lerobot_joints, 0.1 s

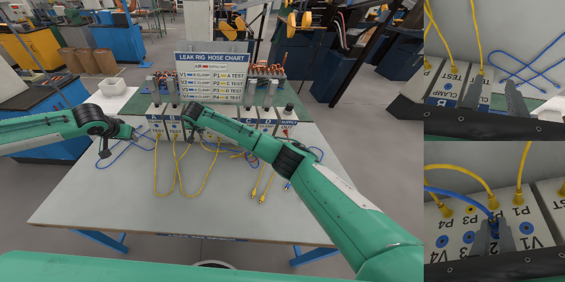R joints 67 -1 -72 69 35 -84 65, 721 108 939, 50 0 -86, 0 100 0, 14. L joints 104 73 -112 121 64 -61 55, 573 377 1007, 50 -1 -87, 1 100 0, 35. Torso joints 669. Base. Camera 137 8 1462, 70 5 -71, 7 -100 0
{"right_j1.pos": 67.3, "right_j2.pos": -1.5, "right_j3.pos": -72.1, "right_j4.pos": 69.2, "right_j5.pos": 34.6, "right_j6.pos": -84.3, "right_j7.pos": 64.5, "right_grip.pos": 12, "left_j1.pos": 103.5, "left_j2.pos": 73.4, "left_j3.pos": -111.9, "left_j4.pos": 120.7, "left_j5.pos": 64.2, "left_j6.pos": -60.7, "left_j7.pos": 54.5, "left_grip.pos": 31, "t1.pos": 668.8, "forward.pos": 0.0, "left.pos": 0.0, "turn_left.pos": 0.0}

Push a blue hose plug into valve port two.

{"right_j1.pos": 67.8, "right_j2.pos": -2.3, "right_j3.pos": -71.7, "right_j4.pos": 66.6, "right_j5.pos": 34.8, "right_j6.pos": -83.1, "right_j7.pos": 63.3, "right_grip.pos": 0, "left_j1.pos": 103.5, "left_j2.pos": 73.3, "left_j3.pos": -111.9, "left_j4.pos": 120.7, "left_j5.pos": 64.2, "left_j6.pos": -60.7, "left_j7.pos": 54.5, "left_grip.pos": 31, "t1.pos": 668.9, "forward.pos": 0.0, "left.pos": 0.0, "turn_left.pos": 0.0}
